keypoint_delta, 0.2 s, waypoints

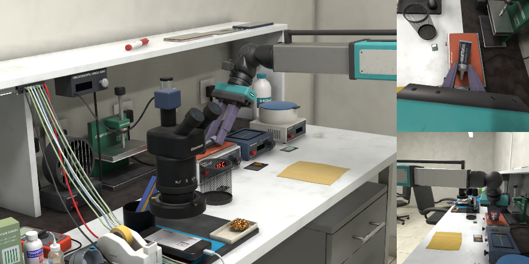R 32 507 1817, -42 82 -39, -67 0 74, 31. Camera 1347, -1 26 97, 100 3 0

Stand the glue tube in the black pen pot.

R500495500497500504503500497
